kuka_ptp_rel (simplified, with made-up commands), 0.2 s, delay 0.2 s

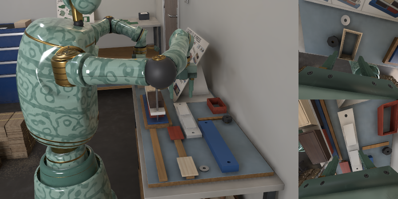R joints 107 34 -86 106 132 -116 22, 501 -128 122, -1 0 -100, 100 -2 -1, 63. L joints 113 73 -102 138 121 -104 94, 382 286 74, 0 1 -100, -6 -100 -1, 63. Torso joints 197. Base. Camera 279 -1198 572, 8 92 -39, 99 -11 -5

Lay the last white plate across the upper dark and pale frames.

R: PTP_REL {A1 -2.28, A2 -0.11, A3 -0.16, A4 -0.44, A5 -2.92, A6 1.43, A7 -1.14}
